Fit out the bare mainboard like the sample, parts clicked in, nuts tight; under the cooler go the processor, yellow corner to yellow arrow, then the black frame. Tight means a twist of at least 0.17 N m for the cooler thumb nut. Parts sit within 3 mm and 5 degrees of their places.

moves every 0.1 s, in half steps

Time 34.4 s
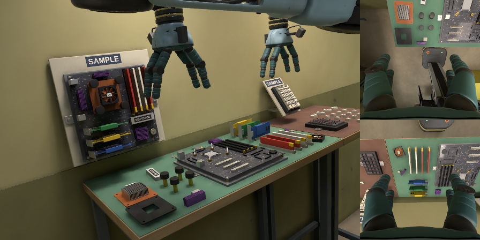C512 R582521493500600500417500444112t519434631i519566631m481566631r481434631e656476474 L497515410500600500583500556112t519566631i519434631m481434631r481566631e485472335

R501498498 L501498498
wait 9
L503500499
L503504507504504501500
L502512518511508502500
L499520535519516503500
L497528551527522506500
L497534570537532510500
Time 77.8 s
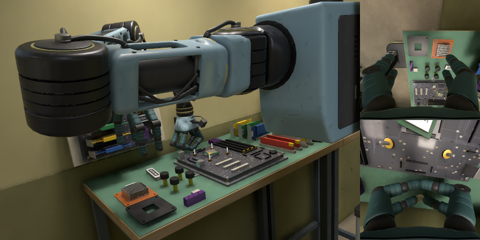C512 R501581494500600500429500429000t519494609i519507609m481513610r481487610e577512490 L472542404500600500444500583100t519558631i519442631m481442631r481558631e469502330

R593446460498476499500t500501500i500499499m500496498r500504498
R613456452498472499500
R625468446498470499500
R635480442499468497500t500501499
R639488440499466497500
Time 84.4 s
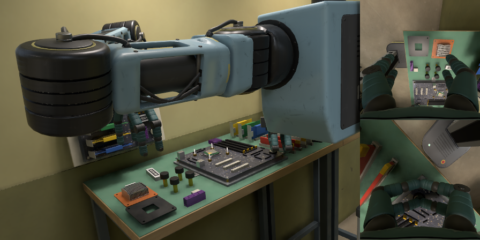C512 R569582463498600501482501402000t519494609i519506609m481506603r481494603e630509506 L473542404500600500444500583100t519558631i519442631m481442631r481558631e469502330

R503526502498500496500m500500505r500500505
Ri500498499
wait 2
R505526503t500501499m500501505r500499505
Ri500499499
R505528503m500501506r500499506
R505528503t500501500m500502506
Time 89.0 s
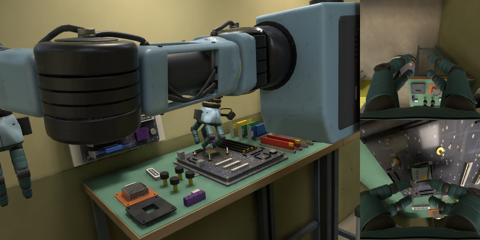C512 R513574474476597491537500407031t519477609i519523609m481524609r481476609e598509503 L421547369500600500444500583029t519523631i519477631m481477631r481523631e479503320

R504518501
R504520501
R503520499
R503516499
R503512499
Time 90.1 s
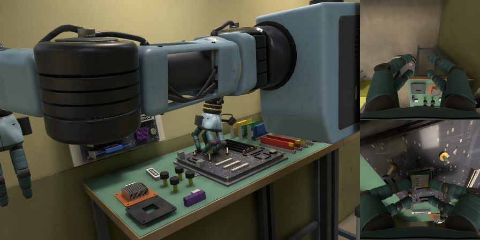C512 R513578474476597490537500407026t519479609i519521609m481522609r481478609e598511503 L421547369500600500444500583029t519523631i519477631m481477631r481523631e479503320

Rt500505500i500495500m500495500r500505500
Rt500505500i500495500m500495500r500505500
Rt500501499i500499499m500498499r500502499
Rt500502499i500496498m500496498r500504498
Rt500503498i500495497m500496497r500504497
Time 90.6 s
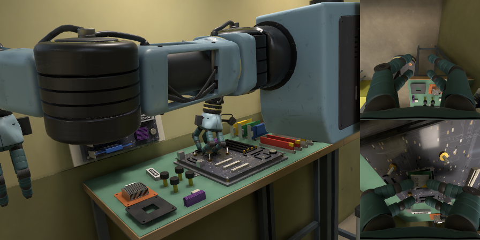C512 R513578474476597491537500407019t519483609i519517609m481516608r481484608e598511503 L421547369500600500444500583029t519523631i519477631m481477631r481523631e479503320

hold
R503498499t500504498i500494497m500497498r500503498
R503496499
R503494499500498500500r500501500
R502492497500494500500m500499500
R503492495500488500500
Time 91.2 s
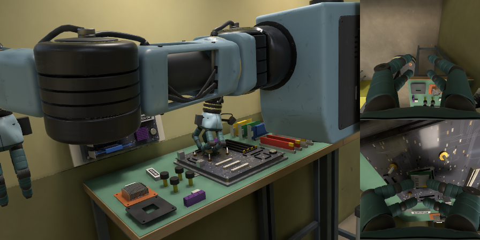C512 R513578474476597490538500408019t519483609i519518609m481513606r481487606e598511503 L421547369500600500444500583029t519523631i519477631m481477631r481523631e479503320

R503492492500482500500
R503494492500478500500
R503496492500476500500
R503498492500476500500
R503498492499480502500
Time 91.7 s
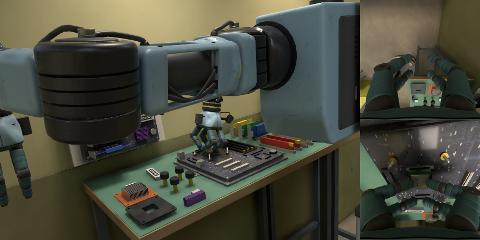C512 R513577473478597487551500414019t519483609i519518609m481512606r481487606e598511503 L421547369500600500444500583029t519523631i519477631m481477631r481523631e479503320

R502498494499484502500
hold
hold
hold
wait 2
R503502499
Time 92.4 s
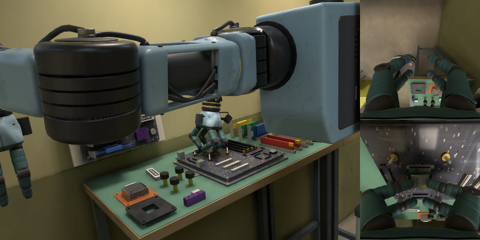C512 R513577472478597485557500418019t519483609i519518609m481512606r481487606e598511503 L421547369500600500444500583029t519523631i519477631m481477631r481523631e479503320

R503504499
R504508498
R504510498501500498500
R504512498
R503510499
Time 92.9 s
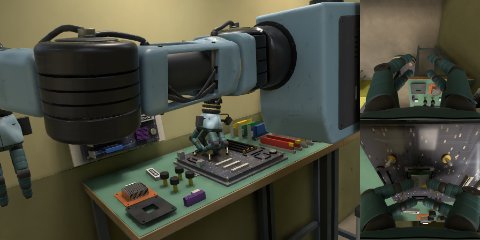C512 R513579472479597485557500418019t519483609i519517609m481512606r481487606e597512502 L421547369500600500444500583029t519523631i519477631m481477631r481523631e479503320

hold
R503504499
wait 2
Rt500502499i500497498
R503502499t500500501i500500501
Rt500498500i500502500m500502500r500498500
R503500499t500495500i500505500m500505500r500495500
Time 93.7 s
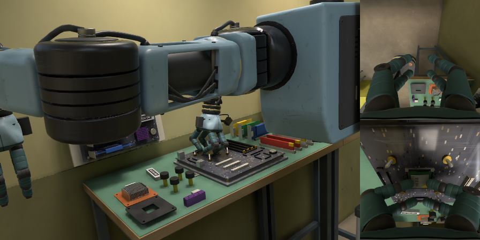C512 R513579472479597486557500418019t519482609i519517609m481512606r481487606e597512502 L421548369500600500444500583029t519523631i519477631m481477631r481523631e479503320

Rt500493500i500507500m500509501r500491501
Rt500493500i500507500m500509502r500492502
Rt500496500i500504500r500494502
Rt500499500i500501500
Rt500501500i500499500m500502501r500498501
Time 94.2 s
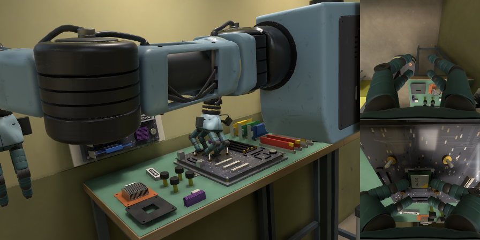C512 R513579472479597485557500418032t519476609i519524609m481523608r481477609e597512502 L421547369500600500444500583029t519523631i519477631m481477631r481523631e479503320

hold
Rm500501501
hold
Rr500499500
hold
R503494499
R503488499
R503474499
R503460499
R501452498
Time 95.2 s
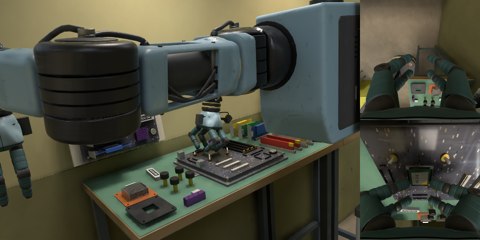C512 R513576472479597486557500418031t519476609i519524609m481523609r481476609e597511503 L421547369500600500444500583029t519523631i519477631m481477631r481523631e479503320

R501456498
R503468499
hold
R503492499
hold
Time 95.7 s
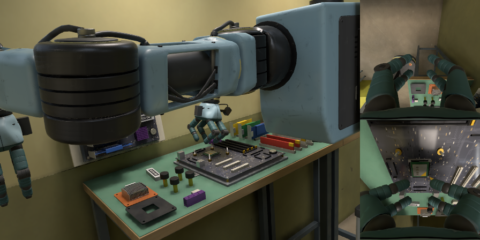C512 R513570472479597486557500418031t519476609i519524609m481523609r481476609e598508503 L421547369500600500444500583029t519523631i519477631m481477631r481523631e479503320

hold
B499500500
B491500500
B477500500
B466500500
B466500500
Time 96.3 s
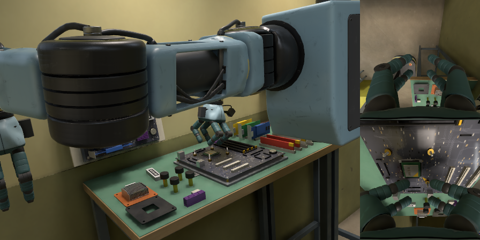C512 R517570466480597485557499418031t519476609i519524609m481523609r481476609e602508497 L425548364500600500444501583029t519523631i519477631m481477631r481523631e484503313

B478500500
hold
hold
hold
hold
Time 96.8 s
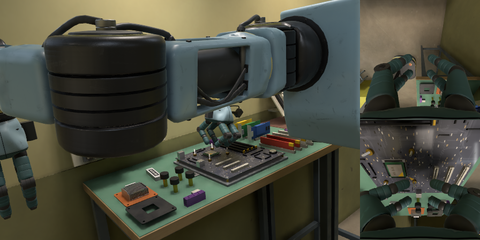C512 R520571462480597485557499418031t519476609i519524609m481523609r481476609e605508492 L428548359500600500444501583029t519523631i519477631m481477631r481523631e486503309

hold
hold
hold
hold
hold
